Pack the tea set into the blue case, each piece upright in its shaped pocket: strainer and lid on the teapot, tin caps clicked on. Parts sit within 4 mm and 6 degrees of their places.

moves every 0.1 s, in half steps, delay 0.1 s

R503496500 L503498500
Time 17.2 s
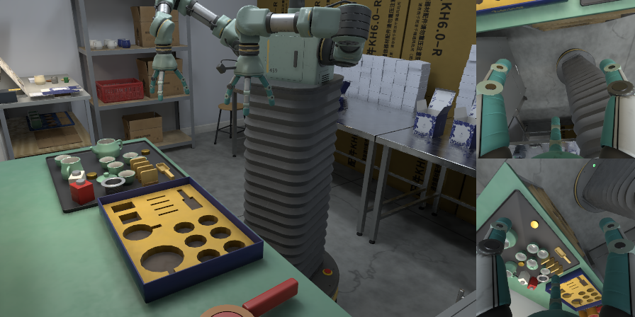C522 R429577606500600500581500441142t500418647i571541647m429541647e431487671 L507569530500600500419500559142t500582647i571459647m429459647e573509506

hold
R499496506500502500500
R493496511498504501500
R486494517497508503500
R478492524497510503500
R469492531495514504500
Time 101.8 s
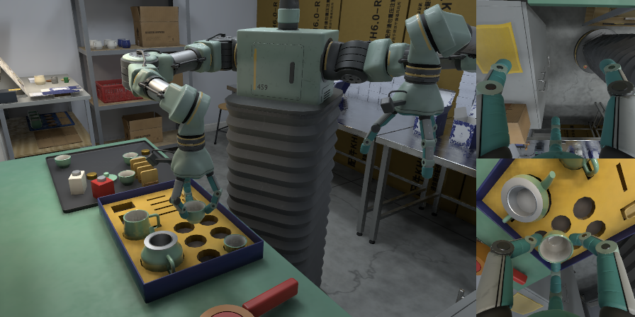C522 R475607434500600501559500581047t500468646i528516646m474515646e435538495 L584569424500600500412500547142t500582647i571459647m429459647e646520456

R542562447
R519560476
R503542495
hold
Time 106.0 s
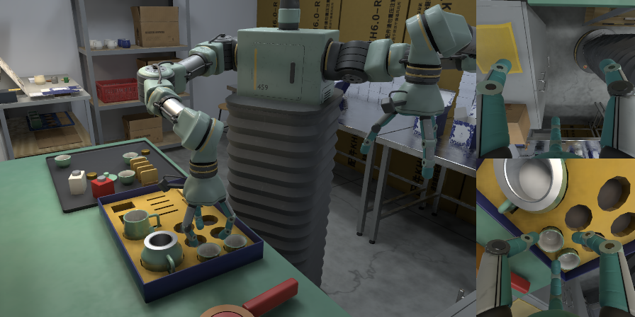C522 R479617430500600499558501581060t500462646i533519646m467519646e446546490 L584569424500600500412500547142t500582647i571459647m429459647e646520456

R423474624502494499500
R420488629502494499500
R421496631502494499500e397500596
R421500631503494500500e404504603
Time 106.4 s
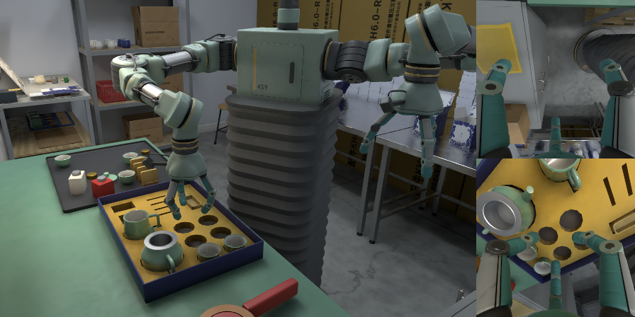C522 R467612449500600499556501583060t500462646i533519646m467519646e426541502 L584569424500600500412500547142t500582647i571459647m429459647e646520456

R423502632501494502500
R423502632501492502500
R423502632500492500500
R423502632502492499500
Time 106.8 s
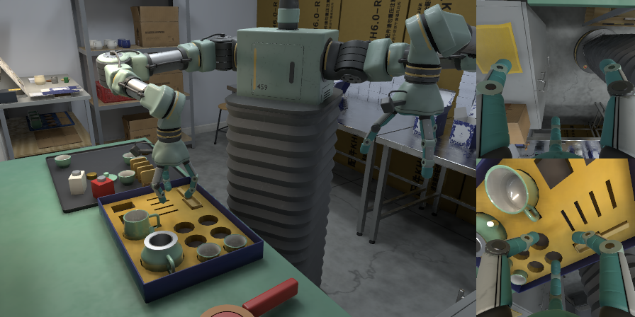C522 R454613470500600499552501585060t500462646i533519646m467519646e410541520 L584569424500600500412500547142t500582647i571459647m429459647e646520456

R424502631502494499500
R425502632502494499500
R425502632502494499500
R427502634500494500500
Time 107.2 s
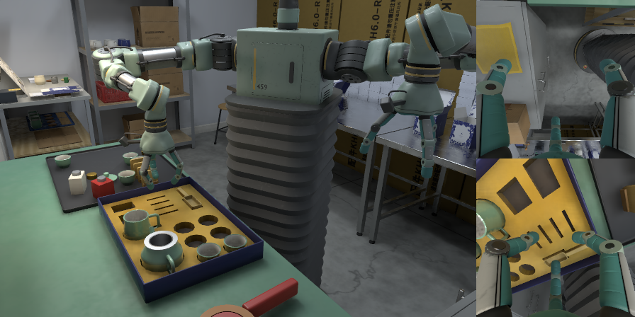C522 R441614491500600499549500587060t500462646i533519646m467519646e400540542 L584569424500600500412500547142t500582647i571459647m429459647e646520456

R428502633501494502500
R428500633501492502500
R428500633
R428502633500494500500
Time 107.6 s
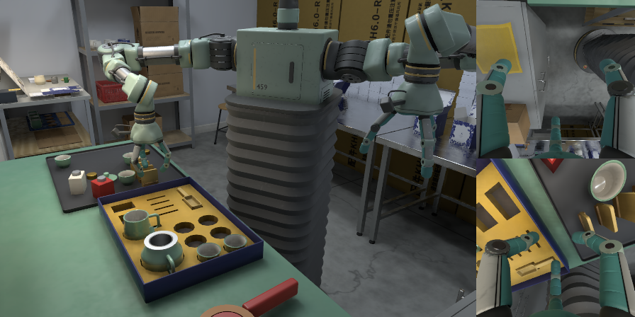C522 R429614512500600500546500589060t500462646i533519646m467519646e395539568 L584569424500600500412500547142t500582647i571459647m429459647e646520456

R431502633500494500500
R432502634500492500500
R432502634
R432502634500494500500
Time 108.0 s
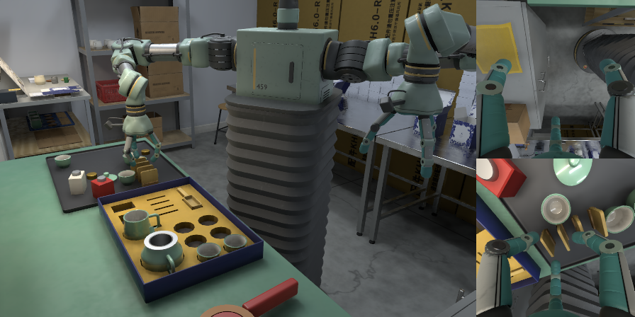C522 R417615534500600499542501591060t500462646i533519646m467519646e398538596 L584569424500600500412500547142t500582647i571459647m429459647e646520456

R432502634501494502500
R432504634501492502500e572494625 Le497498497
R435508632e574496608
R439514624500494500500e569498589
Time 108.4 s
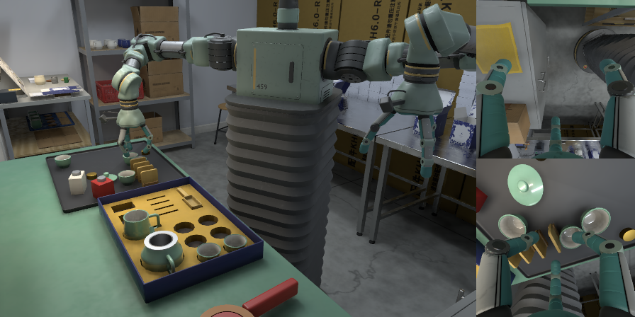C522 R406616555500600500539500592060t500462646i533519646m467519646e409536620 L584568424500600500412500547142t500582647i571459647m429459647e646520456

R453522599
R468526571500496500500
R484520540
R493510519
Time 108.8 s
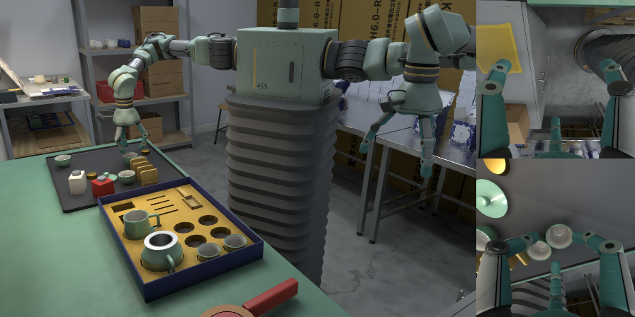C522 R398619571500600499537500593060t500462646i533519646m467519646e419536633 L584568424500600500412500547142t500582647i571459647m429459647e646520456

hold
hold
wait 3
R503498500
R504498499
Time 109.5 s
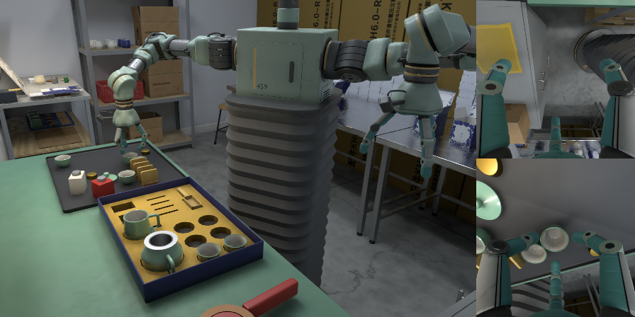C522 R398620572500600500536500593060t500462646i533519646m467519646e420535634 L584568424500600500412500547142t500582647i571459647m429459647e646520456

hold
hold
hold
R503512500t500497500i503502500m497501500
R503526500
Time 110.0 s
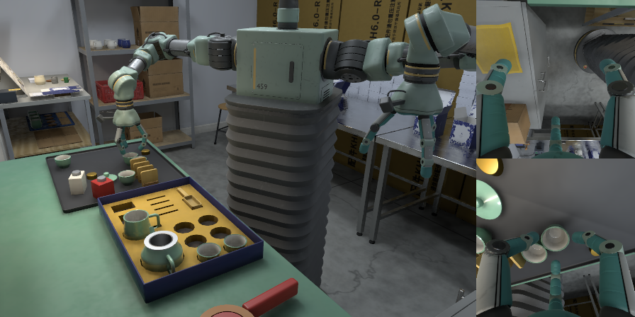C522 R398620572500600500536500593060t500462646i533519646m467519646e420536634 L584569424500600500412500547142t500582647i571459647m429459647e646520456

R503534500
R501532502m499501500
R501526502
R501522502
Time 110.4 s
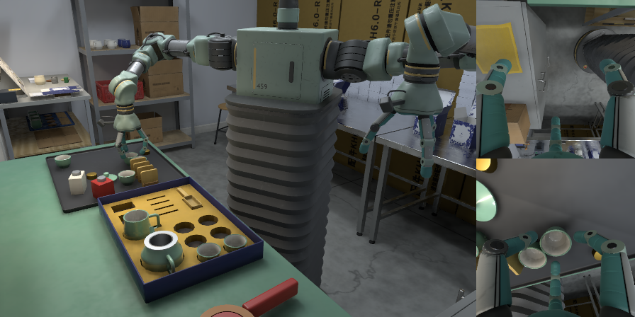C522 R398625572500600500536500593066t500459646i535521646m465520646e418536632 L584569424500600500412500547142t500582647i571459647m429459647e646520456

hold
hold
hold
hold
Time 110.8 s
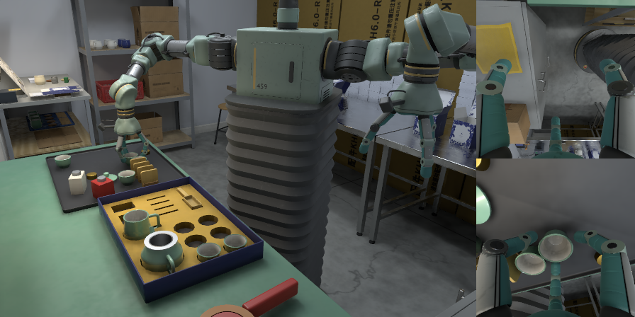C522 R398628572500600500536500593066t500459646i536521646m465520646e417536631 L584569424500600500412500547142t500582647i571459647m429459647e646520456

Rt500504500i497498500m503498500
Ri496498500m504498500
Rt500504500m504498500
Rt500504500i496498500m504498500
Rt500504500i496498500m504498500
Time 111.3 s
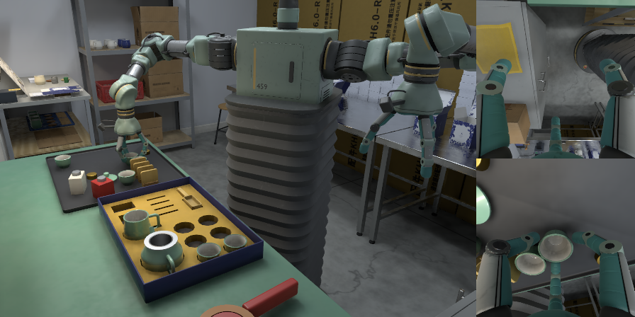C522 R398628572500600500536500593058t500463646i532519646m468519646e417536631 L584569424500600500412500547142t500582647i571459647m429459647e646520456

Rt500504500i497498500m504498500
Rt500504500i497498500m504498500
Rt500504500i497498500m504498500
Rt500501500i499499500m502499500
Rt500505498i493496498m507496497
Rt500509497i488493496m512493495
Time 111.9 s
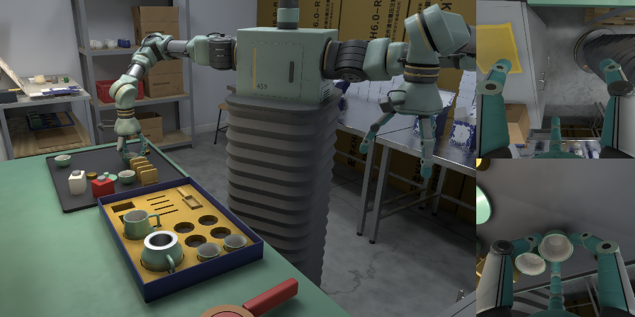C522 R398628572500600500536500593050t500467647i529517647m472517647e417536631 L584569424500600500412500547142t500582647i571459647m429459647e646520456

Rt500511497i486492495m514492495
R501496502t500510497
R501486502
R501470502
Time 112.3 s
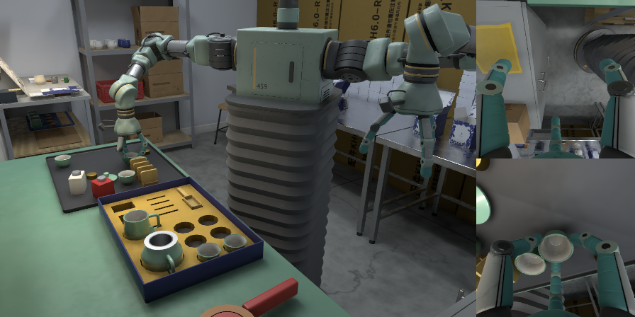C522 R398628572500600500536500593047t500469646i528516646m473516646e417536631 L584568424500600500412500547142t500582647i571459647m429459647e646520456

R503442500e513494515
R506418492e513494515
R520412465500498500500e496496495
R536422431e470500467
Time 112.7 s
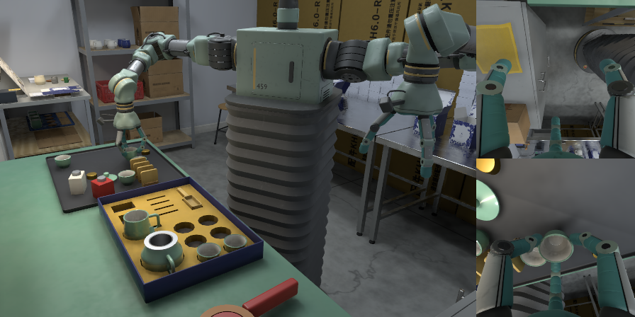C522 R398621571500600500536500593047t500469646i528516646m473516646e419535633 L584569424500600500412500547142t500582647i571459647m429459647e646520456

R550444401500496500500
R557466385
R562482378500496500500
R565492375
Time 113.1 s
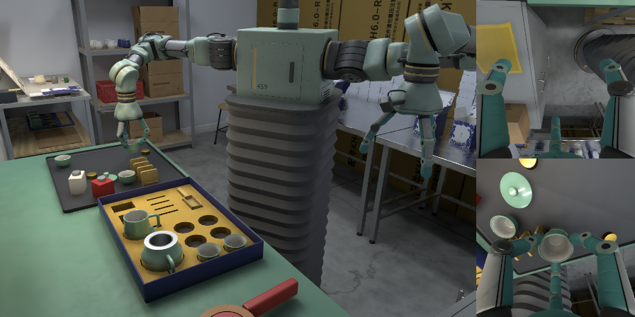C522 R405611558500600500535501594047t500469646i528516646m473516646e413536626 L584569424500600500412500547142t500582647i571459647m429459647e646520456

R568498378500496500500
R570500377
R570500377500496500500e443506344
R570500377e455504337
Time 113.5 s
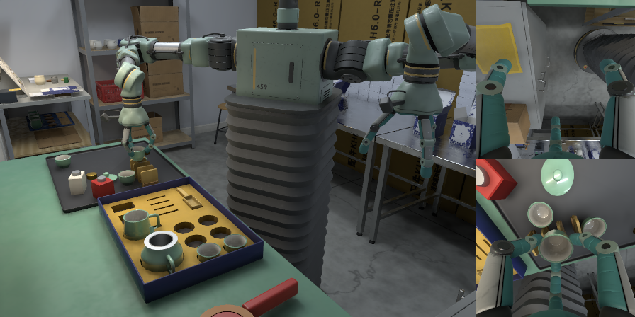C522 R415610537500600500533500594047t500469646i528516646m473516646e401537605 L584569424500600500412500547142t500582647i571459647m429459647e646520456

R570500377500496500500e467502335
R570500377
R571500379499496498500
R571500379499496498500
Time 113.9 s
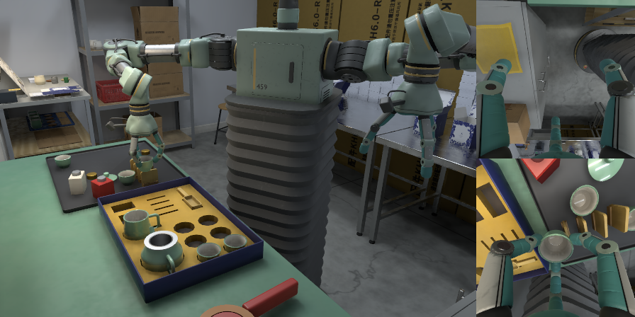C522 R426611517500600500531500595047t500469646i528516646m473516646e395538578 L584569424500600500412500547142t500582647i571459647m429459647e646520456

R572500380
R572500380498496501500
R575500380
R575500380498496501500
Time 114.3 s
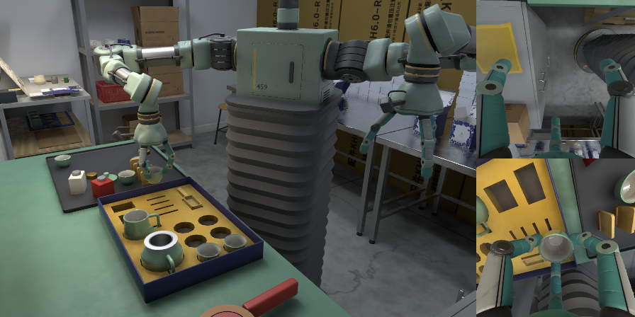C522 R438611496500600500529500596047t500469646i528516646m473516646e397540552 L584569424500600500412500547142t500582647i571459647m429459647e646520456

R575502380499496498500
R573500382499496498500
R573500382499496498500
R575500383
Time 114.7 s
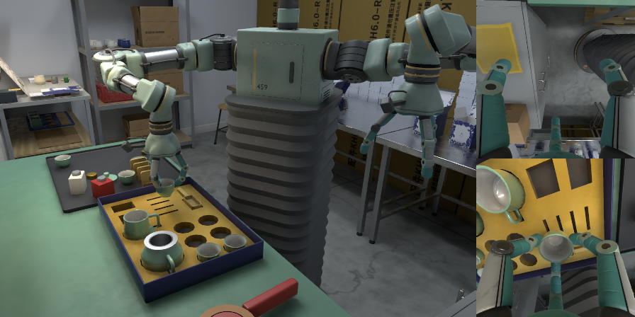C522 R450612476500600501527499596047t500469646i528516646m473516646e405542529 L584569424500600500412500547142t500582647i571459647m429459647e646520456

R575502383498496501500
R576506385
R574512389497496500500
R569518398
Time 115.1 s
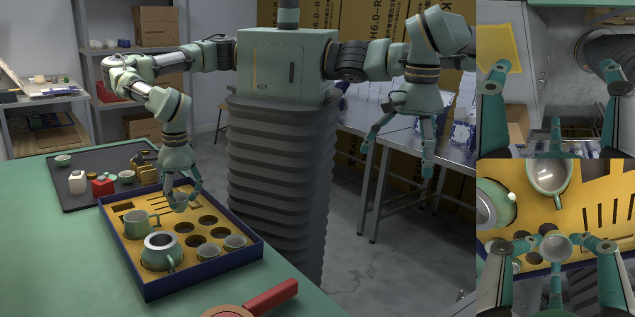C522 R462613457500600501525499597047t500469646i528516646m473516646e418543510 L584569424500600500412500547142t500582647i571459647m429459647e646520456

R553524420
R536528447
R518520475
R506510492
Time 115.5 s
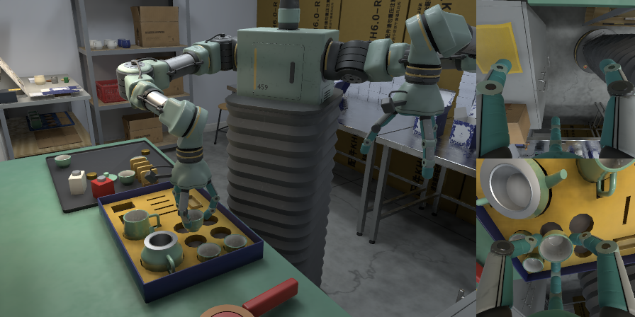C522 R472617442500600500524500597047t500469646i528516646m473516646e431546499 L584569424500600500412500547142t500582647i571459647m429459647e646520456

R500502500
Ri486494495m512492496
hold
hold
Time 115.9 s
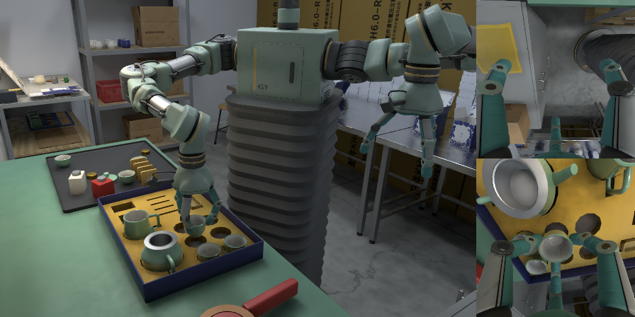C522 R473618440500600500524500597047t500469646i528516646m473516646e433547498 L584569424500600500412500547142t500582647i571459647m429459647e646520456

R500496503500498500500
R500500503
R501512504
R503526503
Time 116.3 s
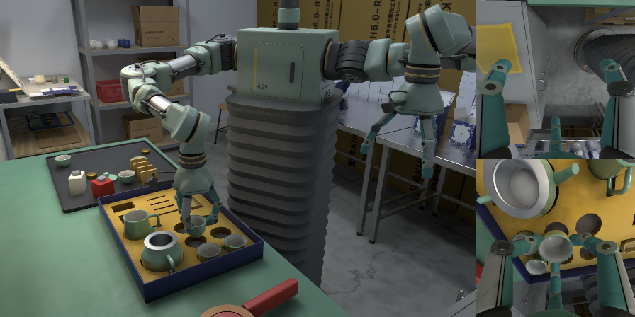C522 R473618440500600500524500597047t500469646i527517646m472515646e433547498 L584569424500600500412500547142t500582647i571459647m429459647e646520456

R503538503i488493496m514494495
R501542502
R500540503
R498534504
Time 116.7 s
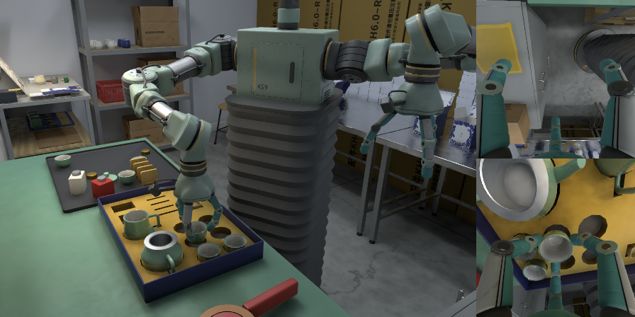C522 R473624440500600500523500597047t500469646i528517646m473516646e434550497 L584569424500600500412500547142t500582647i571459647m429459647e646520456

R498520504
hold
R500502503
hold
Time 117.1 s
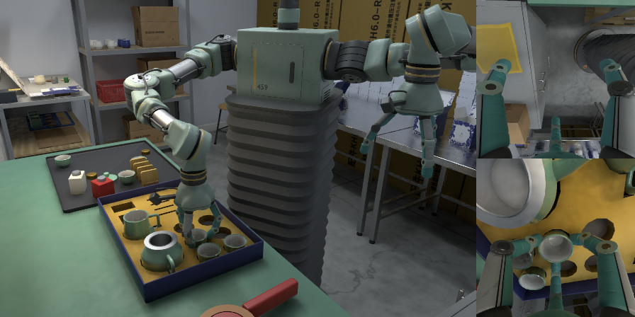C522 R473629440500600500523500597047t500469646i528517646m473516646e435553498 L584569424500600500412500547142t500582647i571459647m429459647e646520456

hold
Rt500505499i493496498m506496498
Rt500499500i499500500m500500501
Rt500498500i501501500m499501500
Rt500497500i502501500m498501500
Rt500496500i503502500m497502500
Rm497502500
Rm497502500
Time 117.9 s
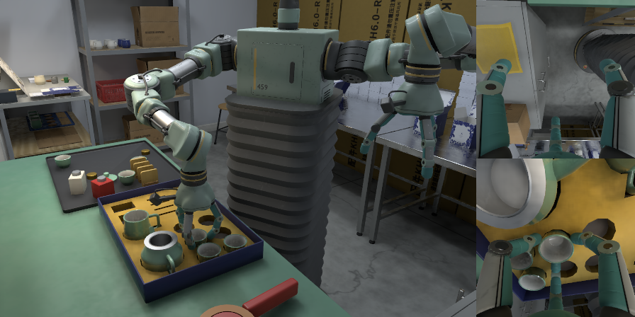C522 R473629440500600500523500597053t500466646i531518646m471517646e435553498 L584569424500600500412500547142t500582647i571459647m429459647e646520456

Rt500498500m497501500
R498482504i501500500
R500458503
R491430510
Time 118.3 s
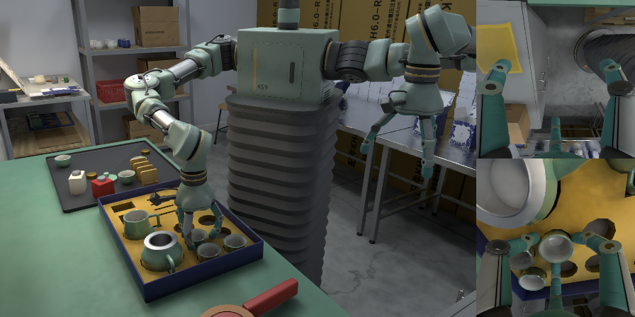C522 R473629440500600500523500597059t500463646i532519646m468519646e435553498 L584569424500600500412500547142t500582647i571459647m429459647e646520456

R476412525500502500500t500499500
R453414547500504500500
R428432570
R410456588500504500500
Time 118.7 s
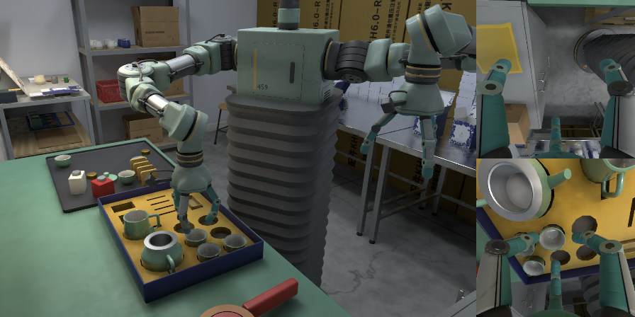C522 R470617443500600499524501597060t500462646i533519646m467519646e429545500 L584569424500600500412500547142t500582647i571459647m429459647e646520456

R397476598502506499500
R394488601502506499500
R394496601502506499500
R394498601501506502500
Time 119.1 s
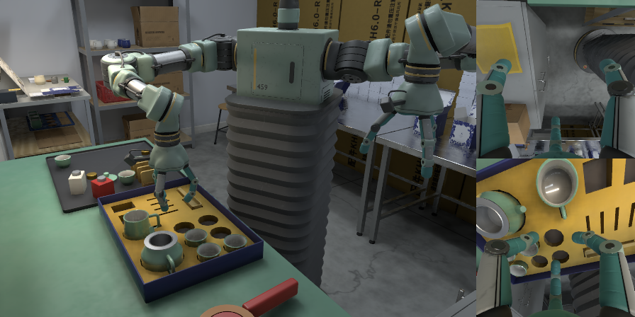C522 R454611457500600499527501596060t500461646i533519646m467519646e414541515 L584569424500600500412500547142t500582647i571459647m429459647e646520456

R394500601501506502500
R394498601500506500500
R393500602500506500500
R393500602500506500500
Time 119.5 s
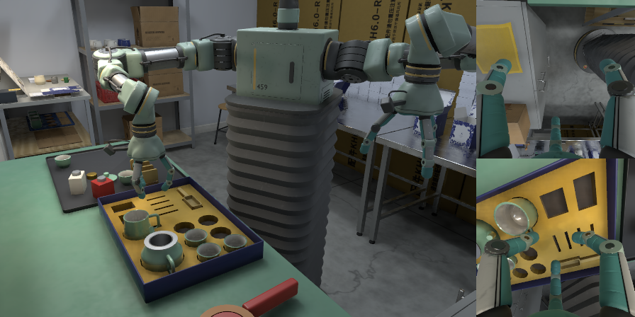C522 R437611473500600500530500595060t500461646i533519646m467519646e403540534 L584569424500600500412500547142t500582647i571459647m429459647e646520456

R393500602500506500500
R394500601502506499500
R394498601502506499500
R396498600501506502500
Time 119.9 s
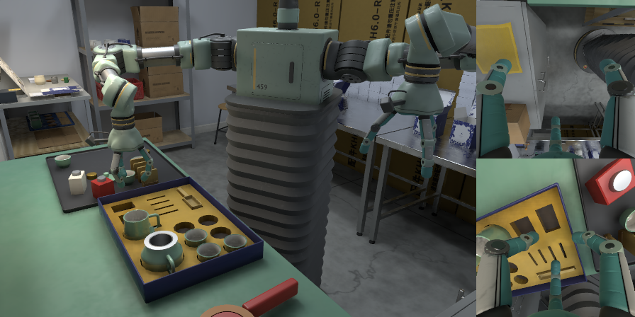C522 R419612489500600499534501594060t500461646i533519646m467519646e396539555 L584569424500600500412500547142t500582647i571459647m429459647e646520456

R394498601501506502500
R394500601501506502500
R394500601500506500500
R394500601500506500500
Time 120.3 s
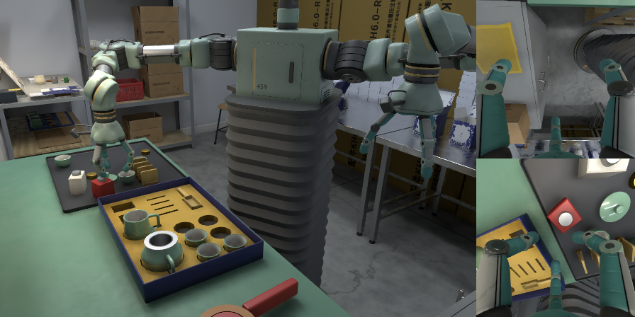C522 R402612505500600500537500593060t500461646i533519646m467519646e395538574 L584569424500600500412500547142t500582647i571459647m429459647e646520456

R397500601500506500500
R396500600500506500500
R396498600501506502500
R394498601501506502500
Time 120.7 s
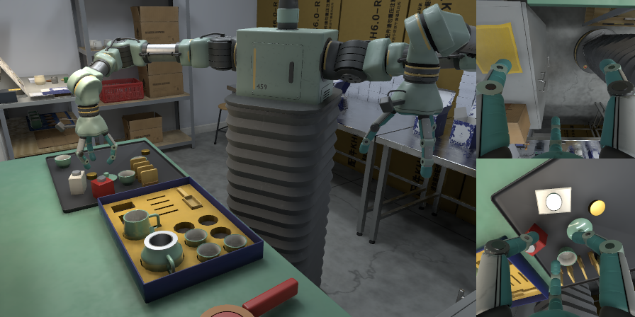C522 R385612522501600500540500592060t500461646i533519646m467519646e397537589 L584568424500600500412500547142t500582647i571459647m429459647e646520456

R394498601501506502500
R396500600498506501500
R396500600498506501500
R397500601500506500500
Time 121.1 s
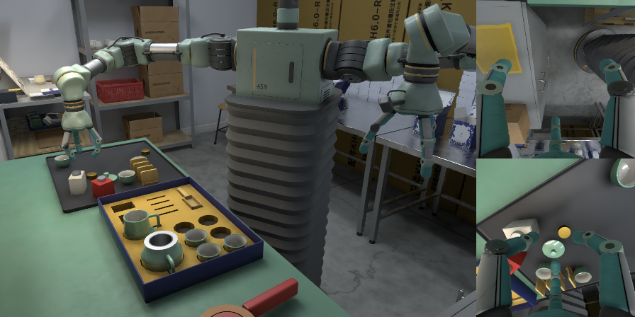C522 R367612537501600500543500590060t500461646i533519646m467519646e399537598 L584568424500600500412500547142t500582647i571459647m429459647e646520456

R396502600501506502500
R399510597501506502500
R402520595501506502500
R419530581e488506463
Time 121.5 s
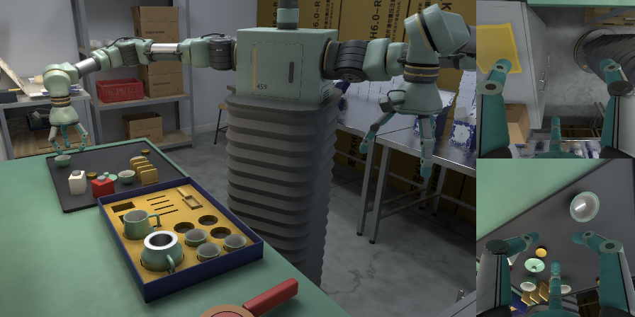C522 R350613554501600500546500589060t500461646i533519646m467519646e400537600 L584568424500600500412500547142t500582647i571459647m429459647e646520456

R444536557500504503500
R466530534
hold
hold
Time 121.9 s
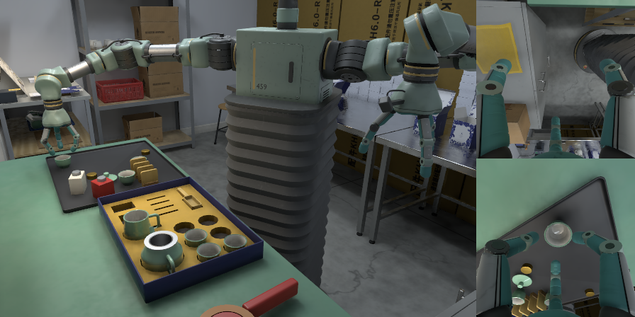C522 R338619564501600500548500588060t500461646i533519646m467519646e398539595 L583568424500600500412500547142t500582647i571459647m429459647e646520456

hold
hold
hold
R503512500t500497500i503502500m497502500
R503526500
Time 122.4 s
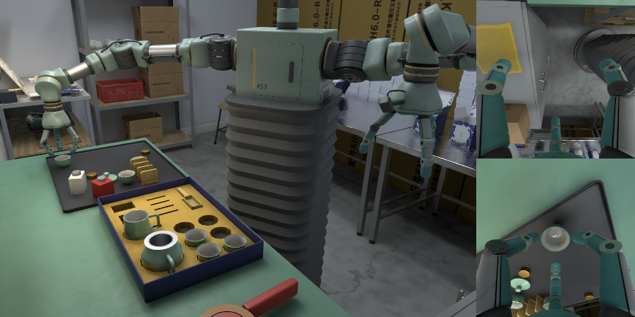C522 R337620565500600500548500588060t500461646i533519646m467519646e398539595 L584568424500600500412500547142t500582647i571459647m429459647e646520456

R503534500
R503532500
R504526502
R503520503
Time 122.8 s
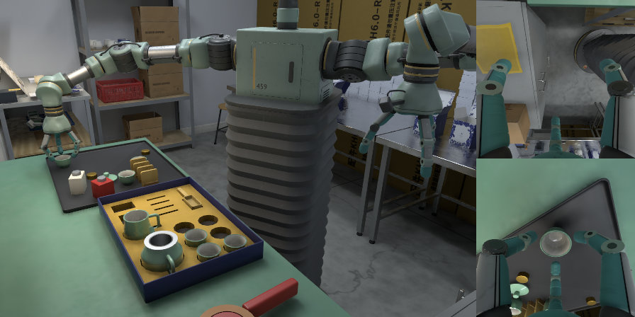C522 R338625565500600500548500588066t500459646i535521646m464521646e398541593 L584568424500600500412500547142t500582647i571459647m429459647e646520456

R503512500
hold
hold
hold
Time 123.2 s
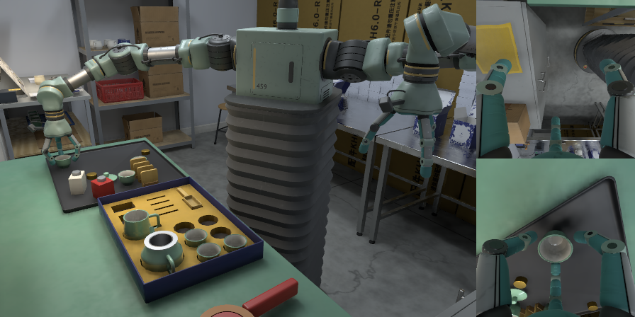C522 R337629565500600500548500588066t500459646i535521646m464521646e397542591 L584568424500600500412500547142t500582647i571459647m429459647e646520456

hold
hold
hold
R504494502
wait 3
Rt500503500i497498500m503498500
Rt500504500m504498500
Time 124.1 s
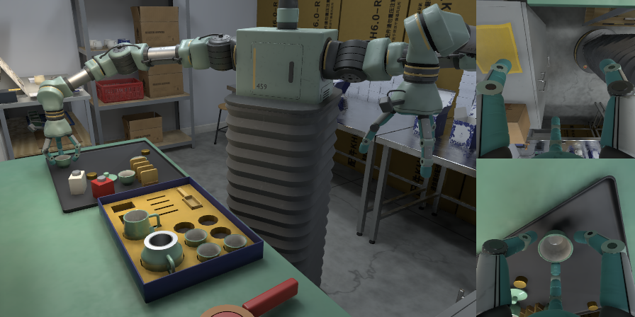C522 R338628565500600500548500588066t500459646i536521646m464521646e398542592 L584568424500600500412500547142t500582647i571459647m429459647e646520456

Rt500504500i496498500m504498500
Rt500504500i496498500m504498500
Rt500504500i496498500m504497500
Rt500504500i497498500m504497500
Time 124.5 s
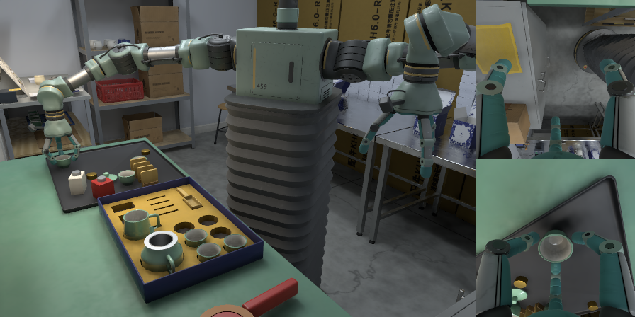C522 R338628565500600500548500588058t500463646i532519646m468519646e398542592 L584568424500600500412500547142t500582647i571459647m429459647e646520456

Rt500504500i497498500m504498500
Rt500504500i497498500m504498500
Rt500499500i501500500m504498500
Rt500502499i497498499m504498499
Rt500507498i491495497m508495497
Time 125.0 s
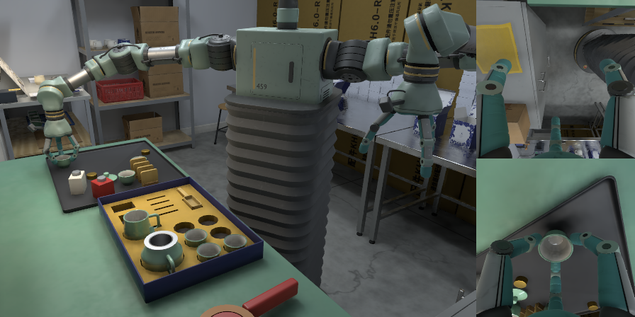C522 R338628565500600500548500588050t500467647i529517646m472516647e398542592 L584568424500600500412500547142t500582647i571459647m429459647e646520456

Rt500512497i485492495m512492495
R503494500m512492495
R503482500i487492496m512493495
R503466500
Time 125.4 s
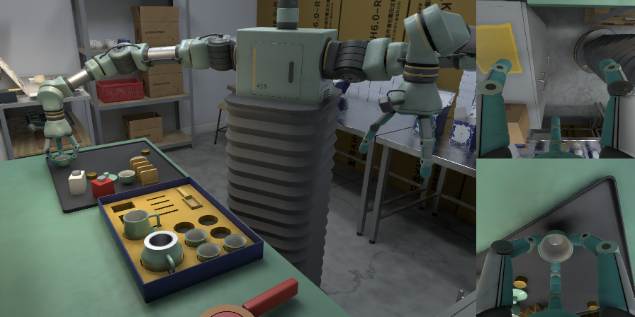C522 R338628565500600500548500588047t500468646i528517646m473515646e398542592 L584568424500600500412500547142t500582647i571459647m429459647e646520456

R503436503
R507412499
R527400483
R556404461
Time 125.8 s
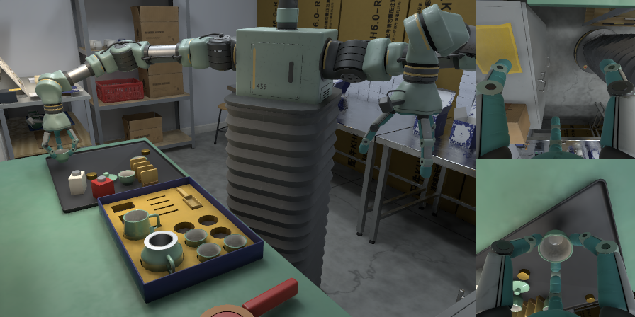C522 R338620565500600500548500588047t500468646i528516646m474515646e398539595 L584568424500600500412500547142t500582647i571459647m429459647e646520456

R584426438
R604450424
R614472415
R619486412
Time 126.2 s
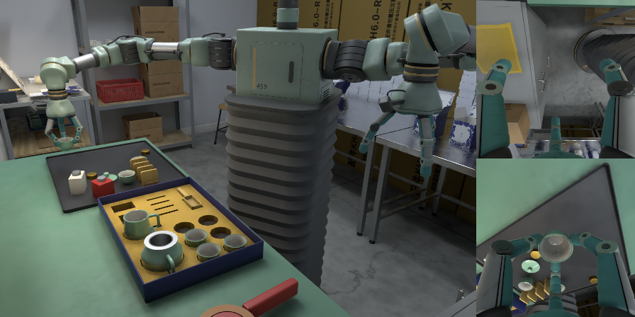C522 R349608556499600500548501588047t500468646i528516646m474515646e401536603 L584568425500600500412500547142t500582647i571459647m429459647e646520456

R620492410
R622496409
R622496409
R623498410
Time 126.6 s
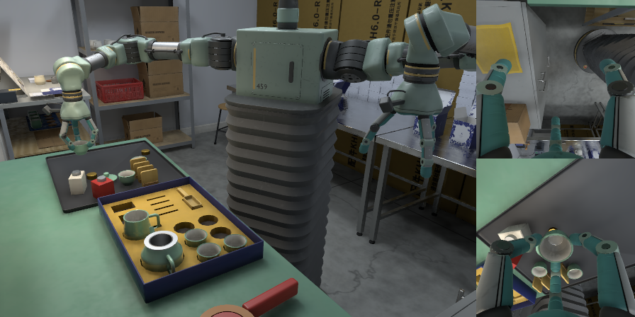C522 R368606541499600500548500588047t500468646i528516646m474515646e401536603 L584569424500600500412500547142t500582647i571459647m429459647e646520456

R622498412e480496441
R620496410e479496431
R620496410e478496417
R620498410i488491496e481500409
